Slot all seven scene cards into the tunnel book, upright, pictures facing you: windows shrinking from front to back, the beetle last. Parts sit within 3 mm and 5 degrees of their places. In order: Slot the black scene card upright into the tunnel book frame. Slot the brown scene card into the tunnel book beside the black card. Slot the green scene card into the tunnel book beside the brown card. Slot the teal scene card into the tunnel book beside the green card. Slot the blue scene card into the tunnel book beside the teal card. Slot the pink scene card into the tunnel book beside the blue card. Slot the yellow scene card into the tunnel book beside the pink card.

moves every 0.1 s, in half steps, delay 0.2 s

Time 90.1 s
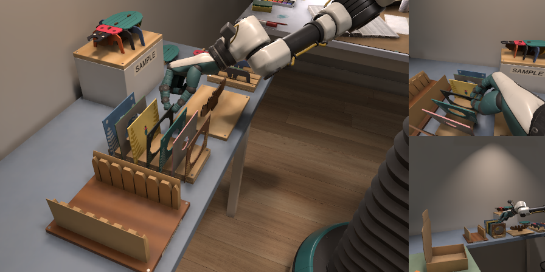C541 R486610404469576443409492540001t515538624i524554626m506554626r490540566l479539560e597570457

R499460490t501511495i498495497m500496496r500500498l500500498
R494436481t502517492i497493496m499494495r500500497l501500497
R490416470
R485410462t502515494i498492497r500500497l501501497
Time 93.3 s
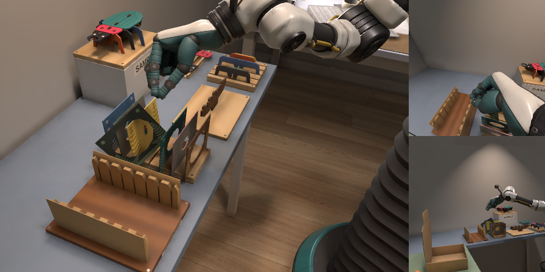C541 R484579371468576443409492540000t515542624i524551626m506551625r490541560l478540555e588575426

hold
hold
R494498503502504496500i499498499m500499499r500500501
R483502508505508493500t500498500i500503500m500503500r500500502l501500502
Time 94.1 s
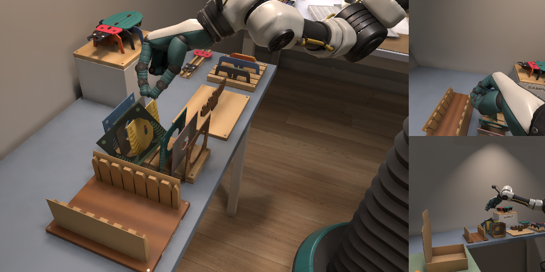C541 R477581375471582450414500550007t515536624i524558626m506558625r490540564l478540557e581571420

R446522541509540459500r500500501
R462520544505540460500i500501500l500499501
R478520544503540462500
R490518545499538462500
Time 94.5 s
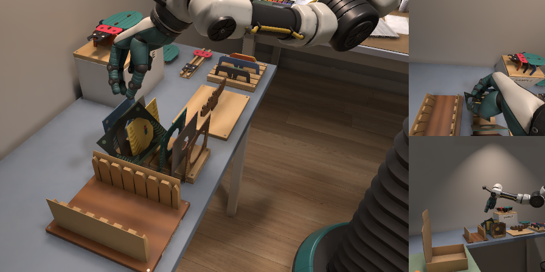C541 R466587383484591461433519572015t515532624i523561625m506562625r490540566l478540558e567556408

R499520540496534465500l501500501
R504522533497526473500
R508524519498516484500
R509520509499508492500
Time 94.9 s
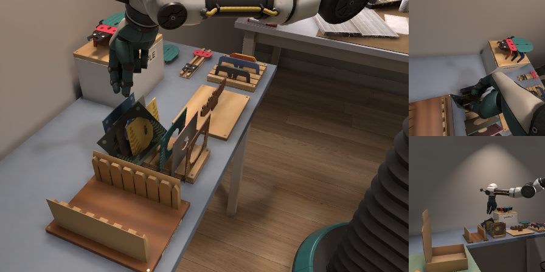C541 R464592391497592462458534584015t515532624i524562625m506562625r490540566l479539560e557540402

R507514505
hold
hold
hold
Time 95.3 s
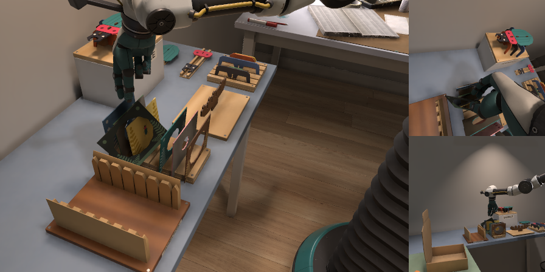C541 R465596393499592461463536586015t515532624i524562625m506562625r490540566l479539560e556536400

hold
hold
R508494501
hold
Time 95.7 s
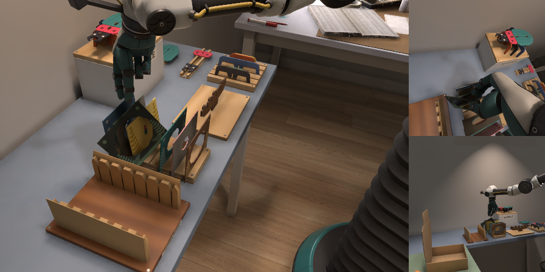C541 R465596393499592461463536586015t515532624i524562625m506562625r490540566l479539560e556536400

hold
hold
R506498503500496500500
R505500505498492500500
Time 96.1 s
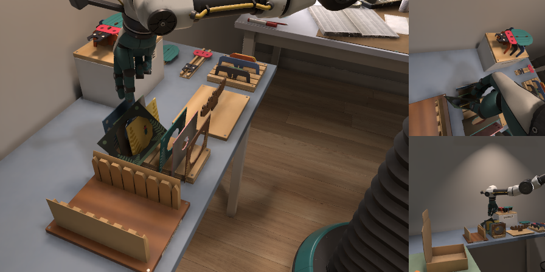C541 R465596393499592461463536586015t515532624i524562625m506562625r490540566l479539560e556537401

R505506507496488501500
R507510507496486501500
R511516505498486502500
R514518504498488502500
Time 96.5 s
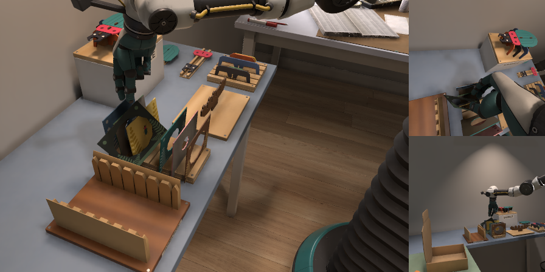C541 R465598394502591460456537582015t515532624i524562625m506562625r490540566l479539560e557540403

R516518502498492500500
R518514500
R516510498
R514508500
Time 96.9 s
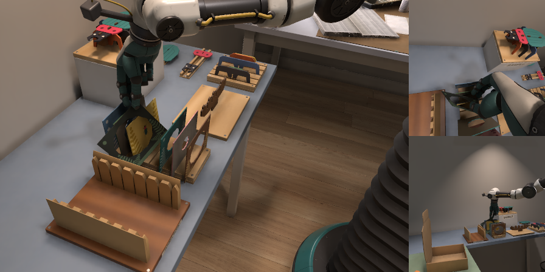C541 R468602394505591459451538579015t515532624i524562625m506562625r490540566l479539560e559545406

hold
R506498501
hold
hold
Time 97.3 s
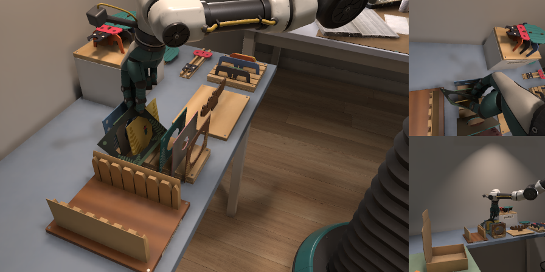C541 R469604394505591459451538579015t515532624i524562625m506562625r490540566l479539560e560548407

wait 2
Rt500502500i500498500m500498500
Rt500504500i500496500m500496500
Ri500496500m500496500
Rt500504500i500495500m500495500
Rt500504500i500495500m500495500
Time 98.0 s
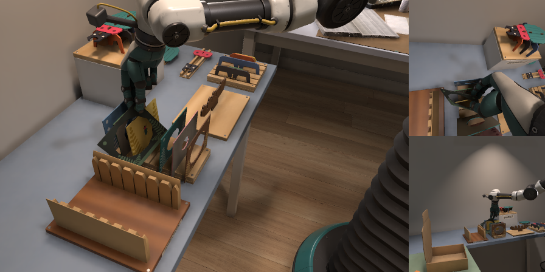C541 R469604394505591459451538579008t515535624i524559625m506559625r490540566l479539560e560548407

Ri500495500m500495500
Rt500504500i500495500m500495500
Rt500502500
Rt500505498i499498499m500499499r500500499l500500499
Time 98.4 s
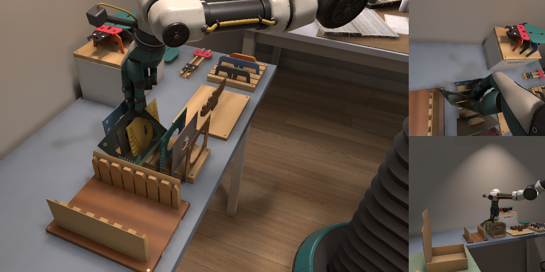C541 R469604394505591459451538579000t515538624i524553626m506553625r490540566l479539560e560548407

Rt501512495i498496497m499496497r500500497l500500497
Rt502517493i498494497m499494496
Ri498493497r500500497l501500497
Ri498492497m500493496r500500497
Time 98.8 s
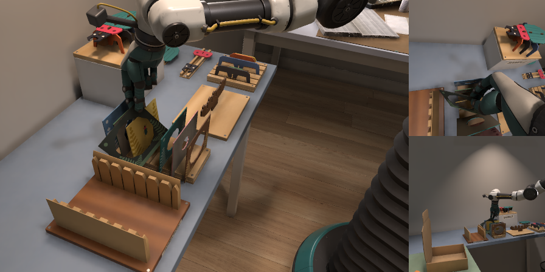C541 R469604394505591459451538579000t515540623i524553625m506553625r490540564l479539557e560548407

R504494499r500500497l501501498
R502492498r500500497l500500498
R502484498
R504474501r500501497l500500498
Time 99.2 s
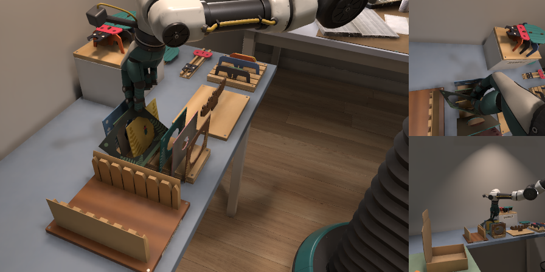C541 R469604394505591459451538579000t515541623i523553625m507552625r490540560l479540555e560547407

R504464501
R504456501
R504444501r499501498l500501499
R504436501
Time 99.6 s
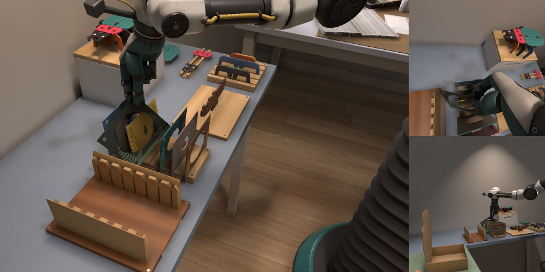C541 R469598394505591459451538579000t515541623i523553625m507552625r491541558l479540553e560547408

R504428501
R504424501t501514495r500502499l500501499
R509422493499498504500
R514426482501494508500
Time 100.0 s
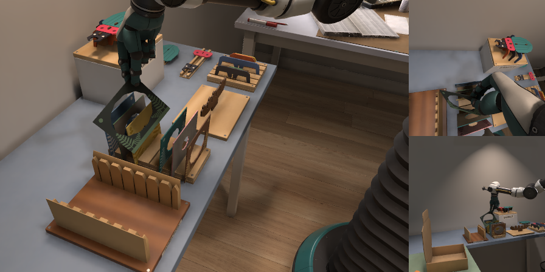C541 R469584394504591459451538579000t515540623i523553625m507552624r490542556l478541552e559545409

R523446461502486518500
R534470440503478527500
R544492421502472534500
R547502413499470540500
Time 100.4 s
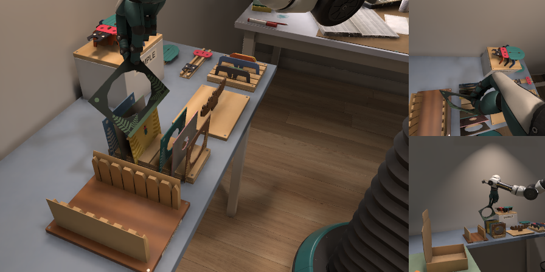C541 R472573387497592460440530574000t515540624i523553625m507552624r490543556l478542551e562551409

R550510410497468542500
R550514412495468542500
R547518413491468541500
R545524417487470539500
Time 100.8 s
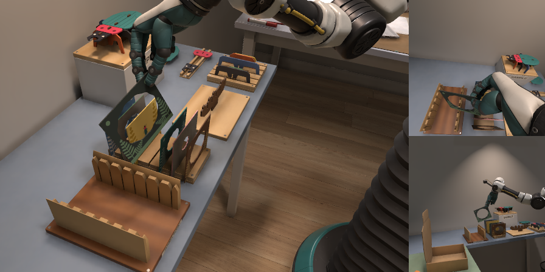C541 R481575369480588456419511558000t515540624i523553625m507552624r490543556l478542551e577566407

R537530432488474533500
R529536449491480525500
R518534468494488515500
R510526485
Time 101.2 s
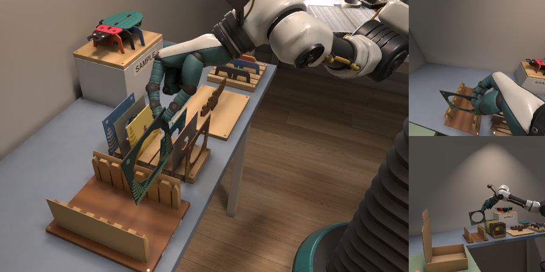C541 R488581354469578446409494542000t515540624i523553625m507552624r490543556l478542551e591576406

R504512497498498502500
hold
hold
hold
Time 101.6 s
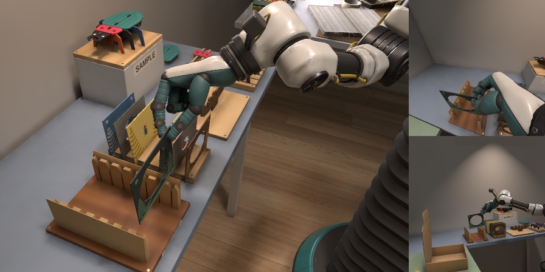C541 R489585352469576444409492540000t515540624i523553625m507552624r490543556l478542551e594577406

hold
hold
R500496498
hold
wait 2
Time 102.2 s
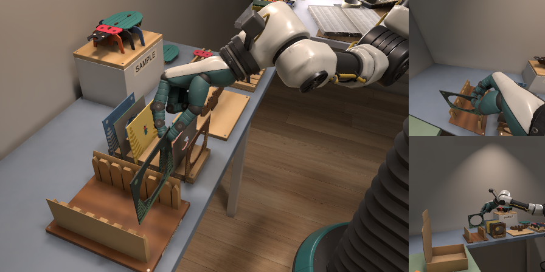C541 R489585352469576443409492540000t515540624i523553625m507552624r490543556l478542551e594577406

hold
R504496501498502502500
R504498502494502501500
R504504502494502501500
R504512502494502503500
R504524502494504503500
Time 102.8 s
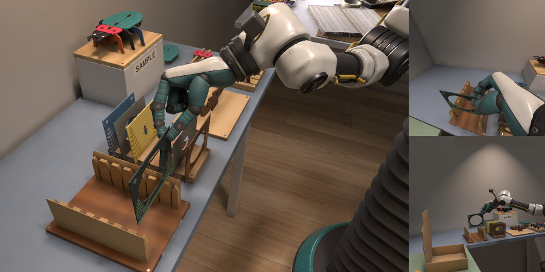C541 R489585352468575442409493541000t515540624i523553625m507552624r490543556l478542551e594578407

R504532501
R502532500
R502532500
R504534501
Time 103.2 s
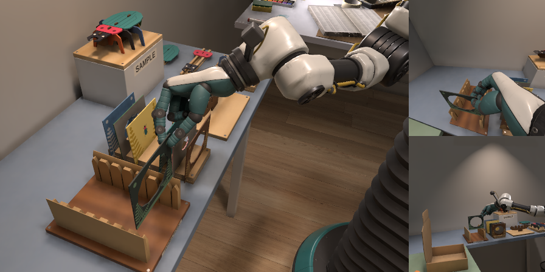C541 R489591352466572440410493543000t515540624i523553625m507552624r490543556l478542551e597579408

R504542499
R502548500
R502552500
R502548500
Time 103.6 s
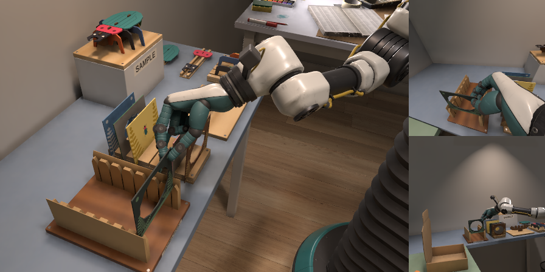C541 R489600352466572440410493543000t515540624i523553625m507552624r490543556l478542551e598580408

R502538498
R502524496
R502510496
hold
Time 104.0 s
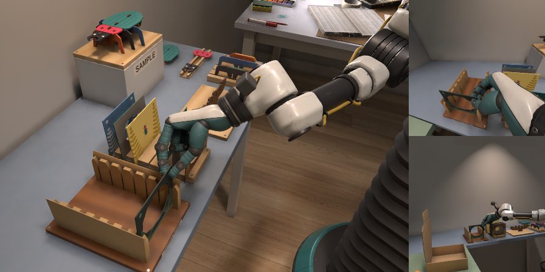C541 R489609353466572440410493543000t515540624i523553625m507552624r490543556l478542551e599580409

R500498498
hold
hold
R500496498t501507498i499497499m499497499
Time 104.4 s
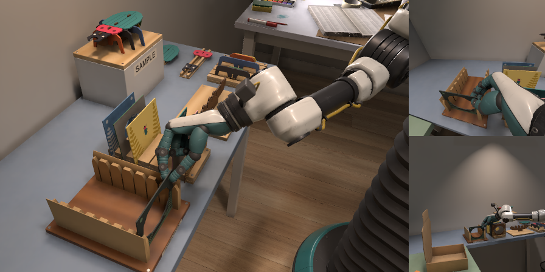C541 R489610352466572440410493543000t515540624i523553625m507552624r490543556l478542551e599580408

R498496500t501500500i500499500m500499500
Rt500498500i500502500m500502500
R498496498t500496500i500504500m501504500
Ri500505500m500505500
Ri500504500m500504500
Rt500498500i500503500m500503500r500499502l500500503
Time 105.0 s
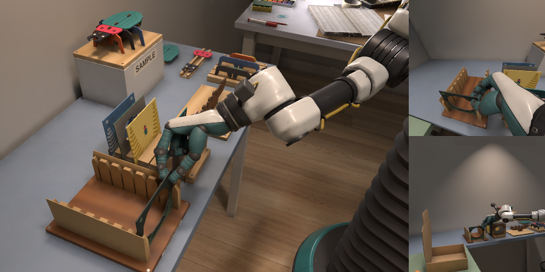C541 R488611352466572440410493543003t515537624i523556625m507555625r490543556l478542551e598580408

Rm500502500r500498506l500499503
R502488500r500499504l501498506
R502478500t500499500r500498506l500499503
R504464501r500499505
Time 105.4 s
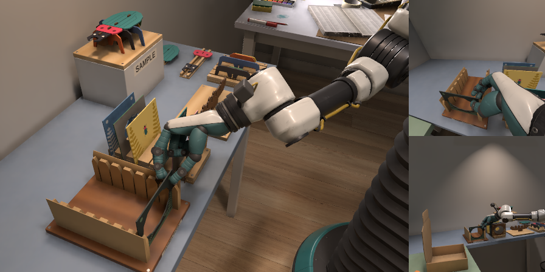C541 R488610352466572440410493543010t515535624i523559625m507559625r490542560l478541554e598580408

R504454502l500500502
R508454513r500500502
R515466528
R524480549502498498500l501500501
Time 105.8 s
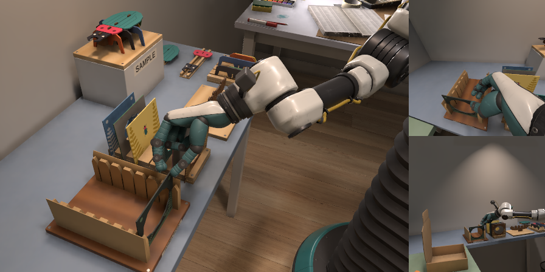C541 R488603353466572440410493543010t515534624i523559625m507560625r490540565l478540557e598580410

R531488571
R536492583504498501500
R539494588504498501500l500499501
R539496588504498499500
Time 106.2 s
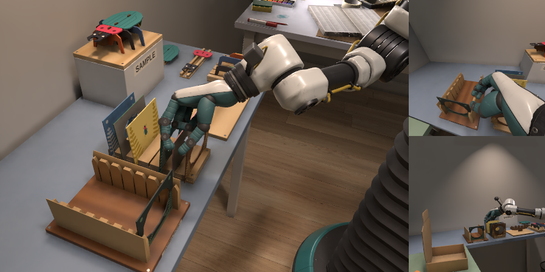C541 R492600362467573441410493542010t515534624i523559625m507560625r490540566l479540559e601582419

R539498588
R536502583502500498500
R532504577504498499500
R527504560
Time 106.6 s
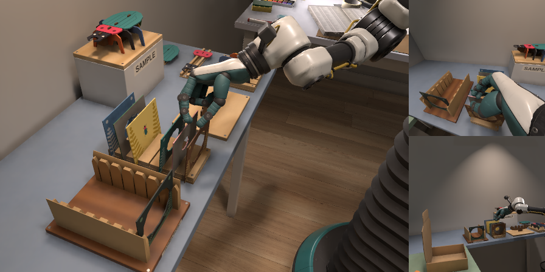C541 R501600383467575442409492541010t515534624i523559625m507560625r490540566l479539559e606578448

R517502539
R510500517
hold
hold
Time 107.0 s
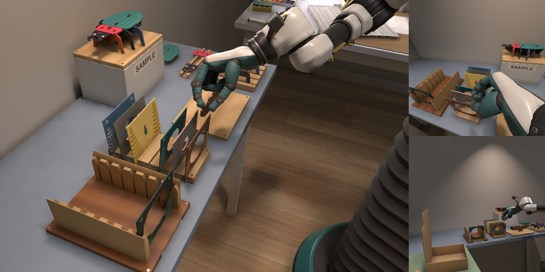C541 R506601394468576443409492540010t515534624i523559625m507560625r490540566l479539560e607572461

hold
hold
hold
R498500498
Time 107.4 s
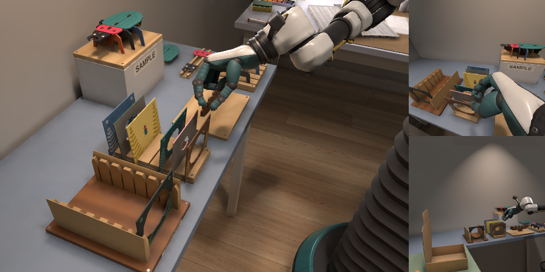C541 R506601395468576443409492540010t515534624i523559625m507560625r490540566l479539560e607572462

hold
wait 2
R504510497
R506522497502500500500
R504532499
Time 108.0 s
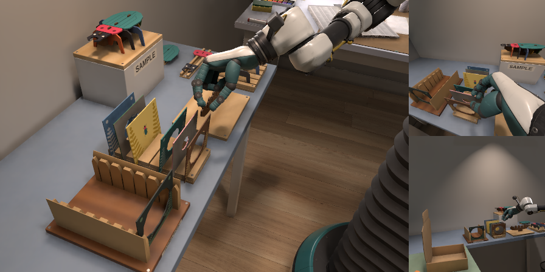C541 R506602395468576443409492540010t515534624i523559625m507560625r490540566l479539560e608572462

R502534498
R502530498
R500522498
R502520500m499501501
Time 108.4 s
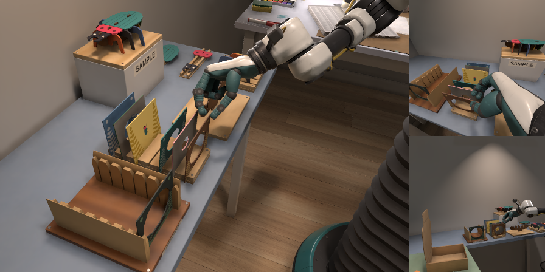C541 R506608395468576444409491540010t515534624i523559625m507559625r490540566l479539560e610575458

hold
hold
R498518500
Rm498501501
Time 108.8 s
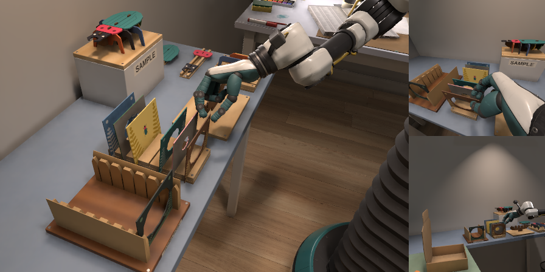C541 R507609395467576444409489540010t515534624i523559625m507560625r490540566l479539560e611575458

R500512500m498501502
R500504500
R498500500
R494502501
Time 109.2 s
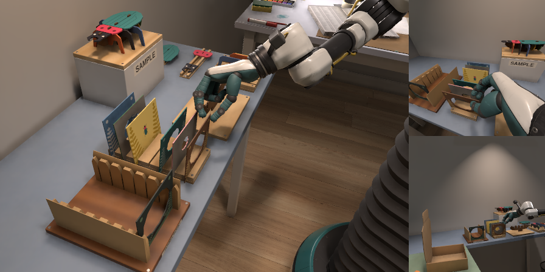C541 R506608395467576444409489540011t515534624i523559625m506561626r490540566l479539560e610575458

R492502503
R492504503
R494506501
R498510500m500500499
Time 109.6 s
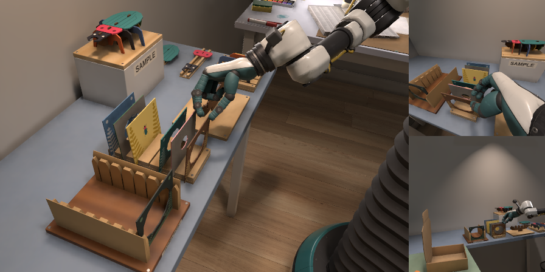C541 R505608395468576444409491540011t515534624i523559625m506561626r490540566l479539560e609574459

R504514497m500499499
R509518495
R511518495
R511520495
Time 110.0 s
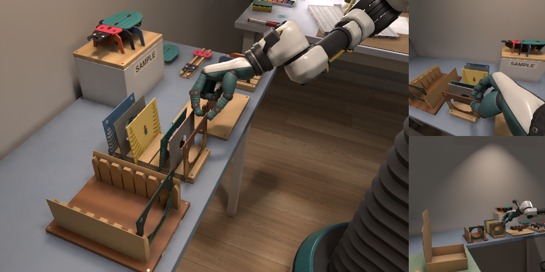C541 R505608395467576444409490540011t515534624i523559625m506561625r490540566l479539560e609575458

hold
hold
hold
hold
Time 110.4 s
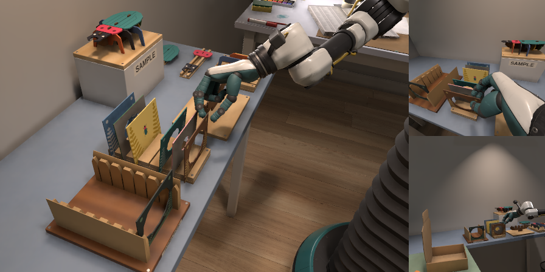C541 R506608394467576444409489540011t515534624i523559625m507560625r490540566l479539560e611575458

hold
R502518500
R502516500m498499501
R500508500
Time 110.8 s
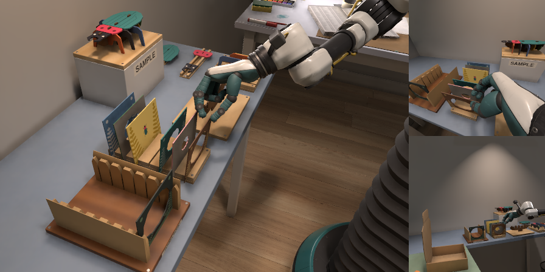C541 R506608395467576444409489540011t515534624i523559625m507560625r490540566l479539560e611575458

R498500500
R494500501
R490502503
R487504504
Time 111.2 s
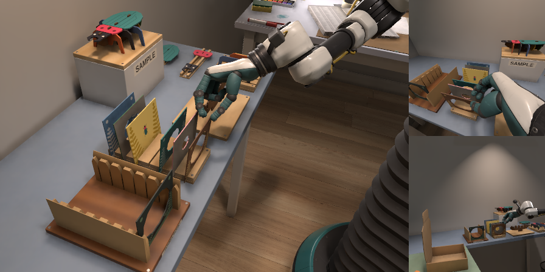C541 R506608395468576444409490540010t515534624i523559625m505559625r490540566l479539560e610575458

R489504505m500501500
hold
Rm500501500
R507502495
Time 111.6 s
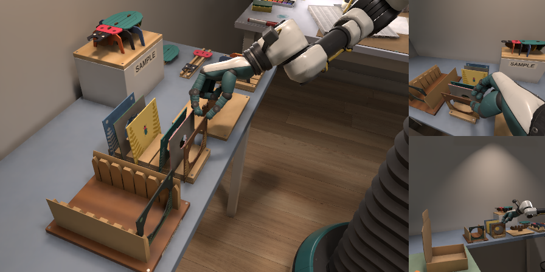C541 R504608396468576444409491540010t515534624i523559625m506560625r490540566l479539560e608574459

R513500492
R515500492
R513502494m501500500
R509508495
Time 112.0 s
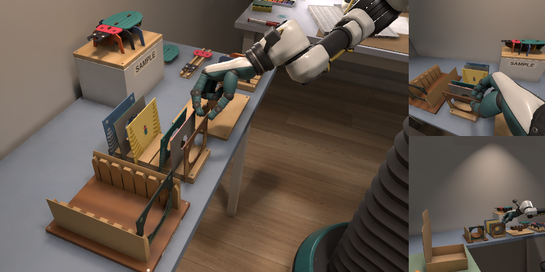C541 R506608395468576444409491540011t515534624i523559625m506560625r490540566l479539560e610574459

R504512497
R502516498
R502518498
R500518500
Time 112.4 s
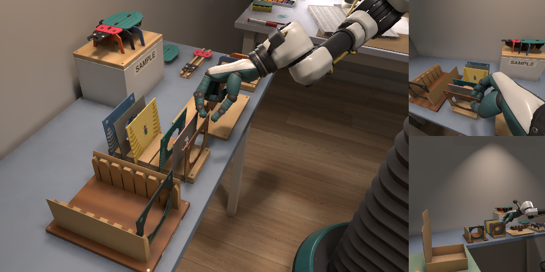C541 R507608394467576444409490540011t515534624i523559625m507560625r490540566l479539560e611575458

hold
hold
Rm498500501
hold
